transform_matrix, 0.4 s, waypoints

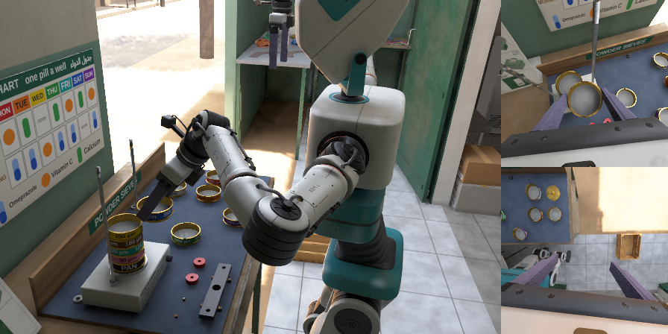R 373 -414 1279, 0 0 -100, 0 -100 0, 128. L 445 332 1081, 57 0 -82, 1 -100 1, 82. Base. Camera -41 1078 1596, 29 -86 -43, -94 -33 3
right matrix: 1.000 0.000 0.000 0.373 0.000 -1.000 0.000 -0.414 0.000 0.000 -1.000 1.279; gripper: 0.128
left matrix: 0.820 0.008 0.573 0.445 0.012 -1.000 -0.003 0.332 0.573 0.009 -0.820 1.081; gripper: 0.082
base: 0.000 0.000 0.000

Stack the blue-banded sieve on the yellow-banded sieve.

left matrix: 0.809 0.138 0.571 0.477 0.114 -0.990 0.078 0.370 0.576 0.002 -0.817 1.082; gripper: 0.072
